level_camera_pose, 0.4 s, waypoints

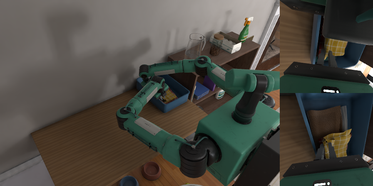R 135 1072 1262, 34 91 22, 73 -40 56, 15. L 199 1073 1178, 27 91 32, 73 -41 54, 14. Base. Camera 1158, 3 66 75, 100 -4 0
R534768565534591522573460556015 L550768544527591532573459554014 B500500500

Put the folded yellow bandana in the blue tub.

R530761563532592521573461556015 L547761542526592531574461555014
